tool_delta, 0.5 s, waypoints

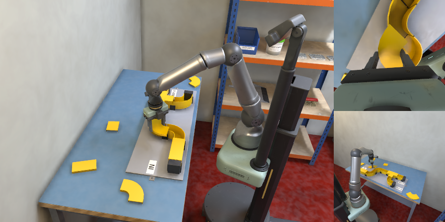R -23 873 1107, 6 100 4, 84 -8 54, 61. Base. Camera 980, 2 58 82, 100 -3 0

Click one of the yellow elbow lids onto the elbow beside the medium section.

R568527513498500494490 B500500500
